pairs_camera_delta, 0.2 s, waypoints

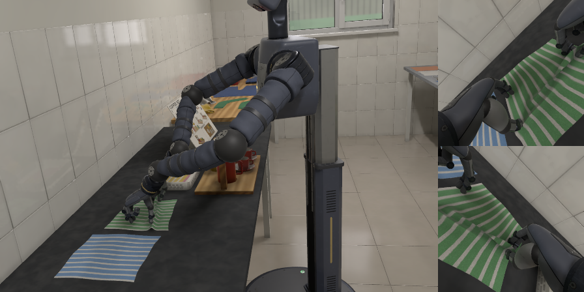R -241 211 1665, 8 95 31, -100 7 5, 0, tips 17 45 121, 23 59 125, 6 58 124, -10 41 56, -22 42 51. L -276 260 1477, 8 95 31, 95 2 -31, 58, tips 15 -10 125, 24 -83 125, 6 -83 125, -10 -40 66, -21 -39 59. Base. Camera 706, -8 -95 -31

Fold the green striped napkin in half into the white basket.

R: position x=+1 y=-1 z=+0 thumb thumb_x=+2 thumb_y=+21 thumb_z=-10 index index_x=-2 index_y=-16 index_z=-6 middle middle_x=-1 middle_y=-14 middle_z=-7 ring ring_x=+0 ring_y=+1 ring_z=-1 little little_x=+1 little_y=+0 little_z=+0 | L: position x=+0 y=+0 z=+0 grip=+1 thumb thumb_x=+0 thumb_y=+0 thumb_z=+0 index index_x=+0 index_y=+0 index_z=+0 middle middle_x=+0 middle_y=+0 middle_z=+0 ring ring_x=+0 ring_y=+0 ring_z=+0 little little_x=+0 little_y=+0 little_z=+0 | base forward=+0 left=+0 turn_left=+0.0
